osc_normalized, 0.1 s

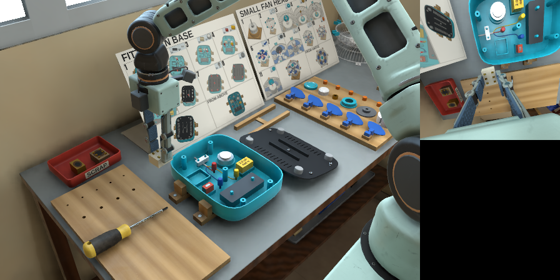R 584 20 899, 0 2 -100, -100 -3 0, 33. Base. Camera -25 461 1469, 57 -57 -59, -71 -70 -1

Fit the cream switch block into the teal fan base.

[-0.097, -0.109, -0.022, 0.005, 0.006, -0.025, 0.65, 0.000, 0.000, 0.000]
